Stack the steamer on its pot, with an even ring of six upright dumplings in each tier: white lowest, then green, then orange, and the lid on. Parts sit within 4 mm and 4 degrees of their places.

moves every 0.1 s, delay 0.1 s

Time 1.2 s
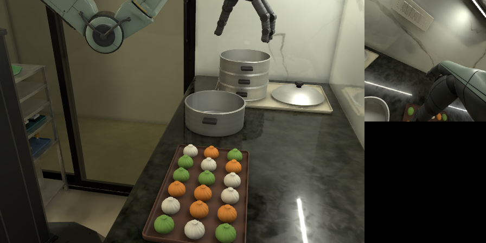C526 R540545479500600500588500453115t519487648i527625649m505626650r484626645e448545482

hold
R498497493500501500500
R496494483500502499500
R491493471500504498500
R485494460499507497500
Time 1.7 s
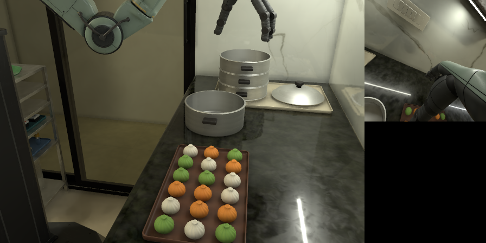C526 R538543472502600500587499450115t519487648i527625649m505626650r484626645e447546479

R480495455499508497500
R477497454499509497500
R475498455498510496500
R472499457498511496500
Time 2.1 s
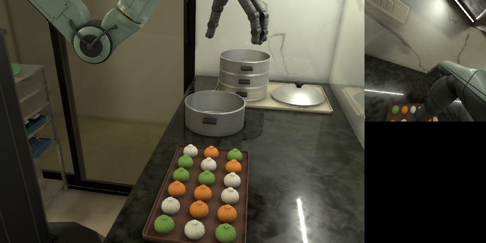C526 R529541452508600498579493439115t519487648i527625649m505626650r484626645e441551471

R469500458499511496500
R468500459498511496500
R467501460498512496500
R466501461498512496500
